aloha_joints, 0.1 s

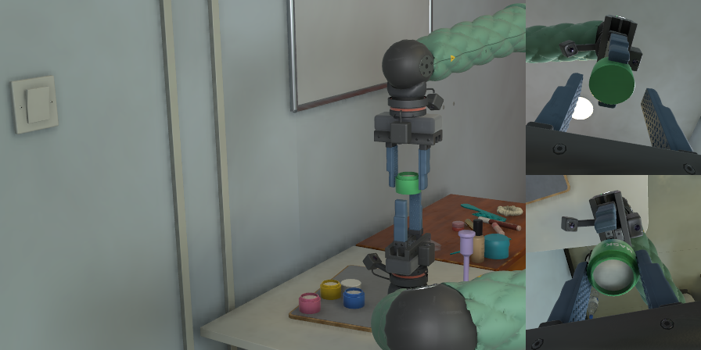R joints 127 -7 -98 82 -52 84 -18, 591 361 342, 0 0 -100, -98 -21 0, 45. L joints 95 68 -116 124 -102 -109 110, 590 361 304, 0 0 100, -21 98 0, 60. Torso joints 490. Camera -228 1612 717, 67 -71 -23, -74 -68 -4
[1.653, 1.192, -2.029, 2.173, -1.778, -1.902, 1.920, 0.55, 2.216, -0.121, -1.718, 1.429, -0.909, 1.463, -0.312, 0.41, 0.490]

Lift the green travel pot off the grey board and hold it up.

[1.653, 1.192, -2.029, 2.174, -1.778, -1.902, 1.920, 0.55, 2.199, -0.121, -1.728, 1.451, -0.925, 1.436, -0.300, 0.38, 0.490]
